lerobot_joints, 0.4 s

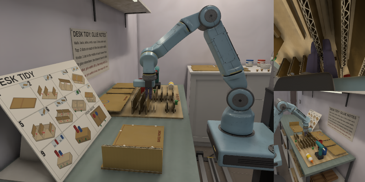R joints 15 20 26 111 -28 60 -90, 497 44 919, 0 0 -100, 100 3 0, 6. Torso joints 404. Base. Camera 381 976 1205, 18 -95 -26, -98 -18 -3
{"j1.pos": 15.0, "j2.pos": 20.1, "j3.pos": 26.1, "j4.pos": 111.2, "j5.pos": -27.6, "j6.pos": 59.6, "j7.pos": -90.5, "grip.pos": 8, "t1.pos": 404.4, "forward.pos": 0.0, "left.pos": 0.0, "turn_left.pos": 0.0}

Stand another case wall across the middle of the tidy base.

{"j1.pos": 15.0, "j2.pos": 17.5, "j3.pos": 26.6, "j4.pos": 108.1, "j5.pos": -27.7, "j6.pos": 66.0, "j7.pos": -92.7, "grip.pos": 0, "t1.pos": 404.4, "forward.pos": 0.0, "left.pos": 0.2, "turn_left.pos": 0.0}
